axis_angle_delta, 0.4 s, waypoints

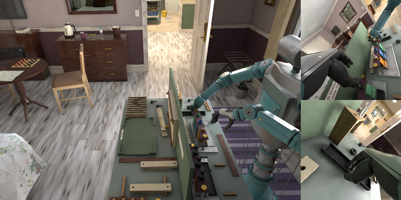R 467 -392 9, 0 0 -100, 0 -100 0, 17, tips 15 31 124, 21 62 125, 4 64 125. L 440 152 339, 13 -16 -98, -63 75 -21, 49, tips 15 -15 124, 21 -79 125, 4 -79 125. Base. Camera 808 1016 1050, 1 -84 -54, -100 0 -2

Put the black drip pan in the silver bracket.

right position: 0.0 0.0 -0.3; rotation: 0.18 -0.84 0.51 0.1; gripper: 1.3; thumb: 0.0 0.4 -0.1; index: 0.0 -0.2 0.0; middle: 0.0 -0.3 0.0
left position: 0.0 0.0 0.0; gripper: 4.9; thumb: 0.0 0.0 0.0; index: 0.0 0.0 0.0; middle: 0.0 0.0 0.0
base: 0.0 0.0 0.0
